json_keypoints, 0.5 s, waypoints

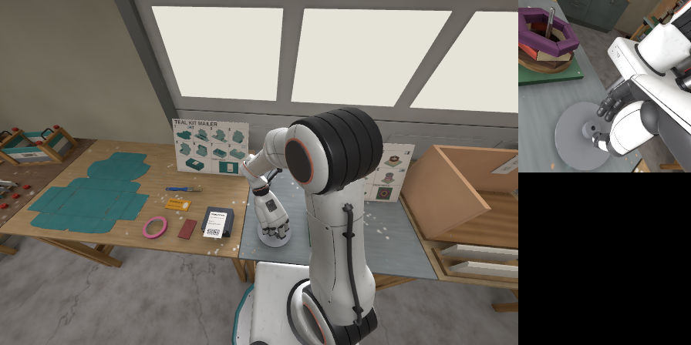R 349 126 69, 0 0 -100, -80 -60 0, 33, tips 21 39 177, 34 94 178, 9 94 178, -14 57 94, -30 56 84. Base. Camera 18 164 799, 65 6 -76, 9 -100 0
{"arm": {"points": [348.8, 125.8, 188.6, 370.3, 142.0, 68.7, 327.4, 110.2, 68.6], "thumb": [21.4, 38.9, 176.9], "index": [33.6, 93.6, 178.3], "middle": [9.3, 93.6, 178.2], "ring": [-14.0, 57.1, 93.6], "little": [-30.2, 55.7, 84.5]}, "base": [0.0, 0.0, 0.000]}

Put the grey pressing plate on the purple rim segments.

{"arm": {"points": [354.2, 123.2, 162.9, 384.2, 146.6, 42.9, 323.1, 101.5, 42.9], "thumb": [21.4, 27.9, 176.9], "index": [33.6, 104.6, 178.3], "middle": [9.3, 105.6, 178.2], "ring": [-14.0, 57.0, 93.4], "little": [-29.9, 55.8, 84.7]}, "base": [-0.1, 0.2, 0.000]}
